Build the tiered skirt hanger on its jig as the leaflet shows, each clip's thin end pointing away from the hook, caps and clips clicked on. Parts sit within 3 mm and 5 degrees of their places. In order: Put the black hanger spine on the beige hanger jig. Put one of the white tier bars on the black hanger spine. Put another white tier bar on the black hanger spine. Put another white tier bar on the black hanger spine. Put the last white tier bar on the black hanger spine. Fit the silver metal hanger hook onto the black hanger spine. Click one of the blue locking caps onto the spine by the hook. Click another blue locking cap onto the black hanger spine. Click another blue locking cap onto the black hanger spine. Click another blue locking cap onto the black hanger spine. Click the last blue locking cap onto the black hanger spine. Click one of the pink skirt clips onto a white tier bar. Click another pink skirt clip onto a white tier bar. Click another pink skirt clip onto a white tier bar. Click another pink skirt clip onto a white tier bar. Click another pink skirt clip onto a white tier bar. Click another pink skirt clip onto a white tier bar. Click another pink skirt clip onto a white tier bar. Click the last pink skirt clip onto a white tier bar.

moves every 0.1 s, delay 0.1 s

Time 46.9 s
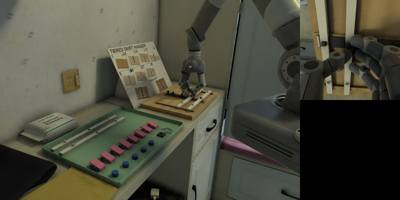C520 R556589529503600497414504551006t500491674i530509676m500520678r470509676e575458457

Ri500496499r500495498
Rr500496499
hold
Rt500506497r500497499
R500500500t500502499i500499499r500499499
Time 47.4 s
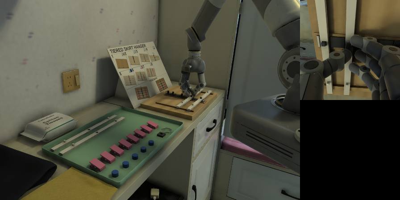C520 R556589529503600497414504551006t500491674i530509677m500520678r470509676e575458457

R500499500t500499500i500501500m500501500r500501500
R500497500t500498500i500502500m500502500r500502500
R499495499t500496500i500504500m500504500r500504500
R496489497t500491501i500508501m500505500r500507501
R492483493t500491501i500508501m500502500r500507501
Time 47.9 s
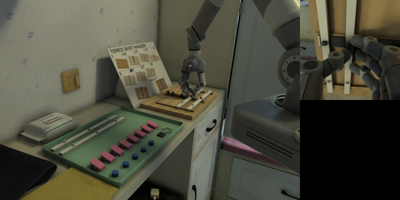C520 R555587528503600497414504551010t500489674i530511677m500522678r470511676e575457455

R481485482t500492502m500498500r500506502
R469491472t500495501i500504501m500495500r500504501
R462496467t500497501m500496500
R462498467
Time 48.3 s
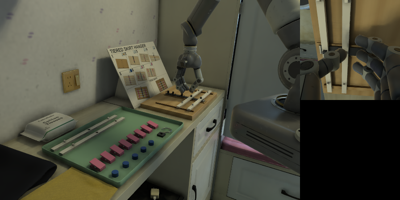C520 R547582521503600497414504551018t500481675i530518678m500522678r470518678e573453450

R463499467500500500500t500498500
R463500467r500501500
R462500467500500501500t500499500
R463500467
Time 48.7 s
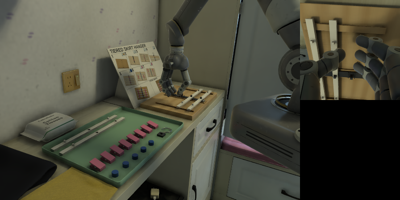C520 R530581506503600498414504551018t500479676i530519678m500520678r470519678e568450442

R463500467
R462500467
R462500467501499501500
R463500467
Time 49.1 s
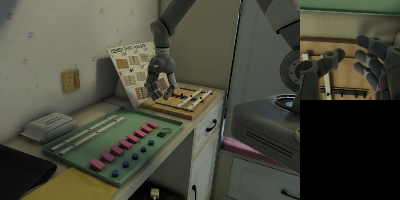C520 R511581489503600498414503551018t500478675i530519678m500520678r470520678e560449434

R463499466
R462500467
R462500467500500501500
R463500467
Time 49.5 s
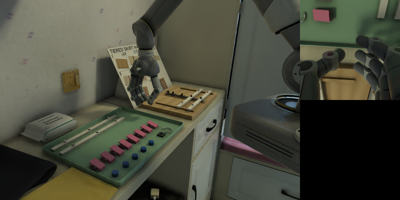C520 R496581476502600499414502550018t500478675i530519678m500520678r470520678e555450429

R463500467
R462500467
R462500467501500501500
R463500467
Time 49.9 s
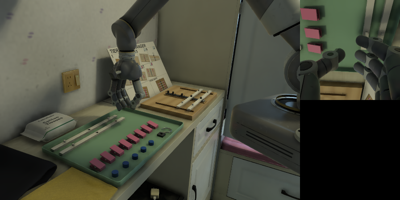C520 R479581461502600499414502551018t500478675i530519678m500520678r470520678e547453424

R464502467e480511484
R464505469
R471509474
R480512482500500501500
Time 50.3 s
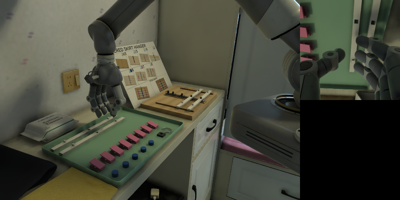C520 R461583445501600500414501551018t500478675i530519678m500520678r470520678e536460416

R490512492
R497511498
R500506500
R501502500
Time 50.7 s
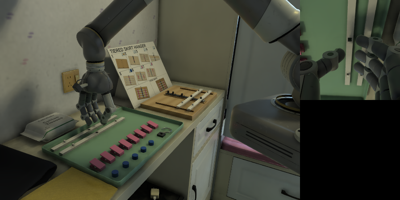C520 R457588442501600500414501551018t500478675i530519678m500520678r470520678e534463416

hold
hold
R500510501
R500520501500500501500
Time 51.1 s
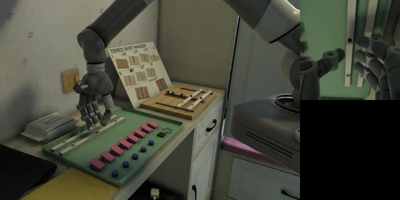C520 R457589442500600500414500551018t500478675i530519678m500520678r470520678e533464416

R500519501
R501511500
hold
R500501500
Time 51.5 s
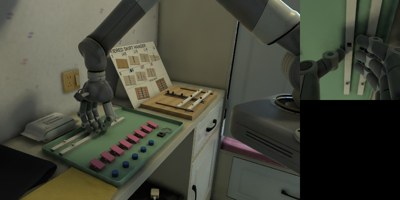C520 R457596442500600500414500551018t500478675i530519678m500520678r470520678e531466417

hold
hold
Rt500504501i500497500r500497501
Rt500509498i500495499r500496500
Rt500509497i500495499r500495499
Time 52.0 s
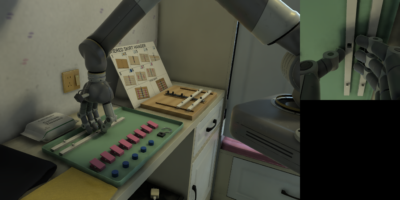C520 R457596442500600500414500551015t500481676i530517678m500520678r470518678e531466417

Rt500510496i500495498r500494498
Rt500509497i500495499r500495499
Rt500508498i500495499r500495499
Rt500507498i500496499r500495499
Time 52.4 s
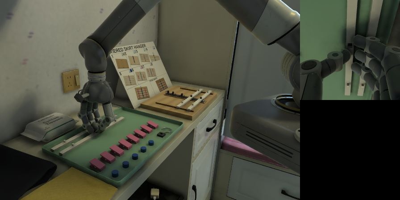C520 R457596442500600500414500551005t500491672i530512677m500520678r470513677e531466417

Rt500507498i500495499r500495498
Rr500494498
Rt500507498i500495498
Ri500494498r500495498
